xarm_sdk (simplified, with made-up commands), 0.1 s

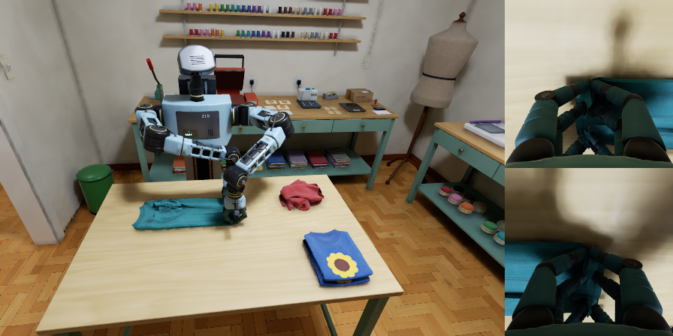R 373 141 16, 9 0 -100, 1 100 0, 0, tips 18 -9 129, 19 7 128, -19 8 129, -19 -8 128. L 493 139 17, -9 0 -100, -2 -100 0, 0, tips 19 10 128, 19 -7 128, -19 -9 129, -19 8 128. Base. Camera 1333 63 788, -84 14 -53, 14 99 4
right.set_servo_cartesian([372.9, 141.3, 16.5, -179.9, 5.4, 179.5])
right.set_gripper_position(0)
right.move_thumb(18.4, -9.0, 128.5)
right.move_index(18.6, 6.5, 128.0)
right.move_middle(-18.6, 8.2, 128.5)
right.move_ring(-18.6, -7.5, 128.5)
left.set_servo_cartesian([493.0, 139.3, 16.6, 179.9, 5.2, -0.9])
left.set_gripper_position(1)
left.move_thumb(18.6, 9.6, 128.1)
left.move_index(18.6, -6.7, 127.8)
left.move_middle(-18.6, -8.8, 128.7)
left.move_ring(-18.6, 8.1, 128.3)
base.move(0.0, 0.0, 0.0)

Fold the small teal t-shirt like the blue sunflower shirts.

right.set_servo_cartesian([372.8, 143.1, 20.8, -179.9, 5.4, 179.5])
right.move_thumb(18.4, 12.0, 116.4)
right.move_index(18.6, -24.3, 106.0)
right.move_middle(-18.6, -23.6, 105.5)
right.move_ring(-18.6, 24.5, 105.5)
left.set_servo_cartesian([493.0, 141.0, 20.7, 179.9, 5.3, -0.9])
left.set_gripper_position(0)
left.move_thumb(18.6, -11.3, 116.2)
left.move_index(18.6, 23.3, 105.8)
left.move_middle(-18.6, 24.1, 105.6)
left.move_ring(-18.6, -23.9, 105.3)
base.move(-0.1, 0.1, 0.0)
